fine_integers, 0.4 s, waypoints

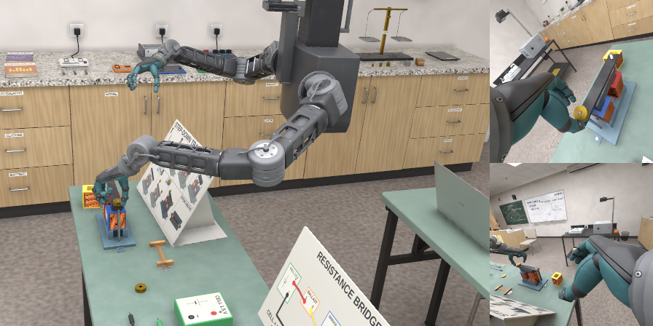R 541 -304 346, 5 72 -69, 95 17 25, 69, tips 15 5 124, 21 88 126, 4 89 125, -12 89 122. L 676 233 162, 1 -1 -100, -88 47 -2, 43, tips 20 -14 125, 24 -71 125, 6 -72 125, -10 -41 66. Base. Camera 690 1808 1024, -23 -88 -42, -97 22 8
54068,-30404,34619,-15366,-20406,-9183,6862,1482,498,12418,2078,8846,12575,368,8873,12546,-1214,8881,12185,67557,23318,16212,-16181,26899,-292,4298,1986,-1354,12495,2360,-7143,12523,645,-7161,12519,-994,-4064,6595,0,0,0

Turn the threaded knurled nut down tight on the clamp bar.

54264,-30389,34734,-15359,-20416,-9204,6857,1484,491,12415,2079,8830,12576,369,8866,12548,-1210,8877,12188,64216,23728,16457,-16116,26854,-381,3449,1456,-2181,12356,2345,-7116,12520,636,-7119,12506,-992,-4063,6602,6,13,-1
